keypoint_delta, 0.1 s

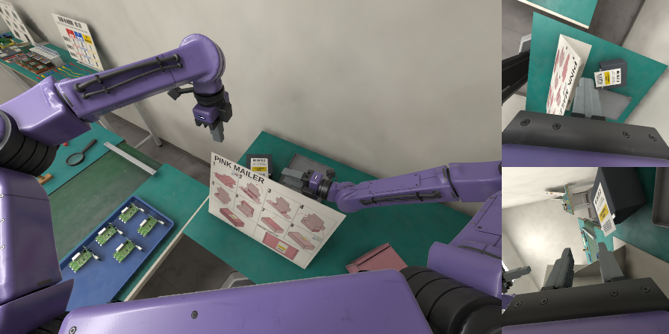R 131 566 355, -81 26 53, 22 97 -15, 40. L -94 380 374, 0 100 0, 37 0 93, 0. Base. Head -6 55. Camera 1531, 0 82 57, 100 0 0

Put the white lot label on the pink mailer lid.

R497506501 L500500500 E500500
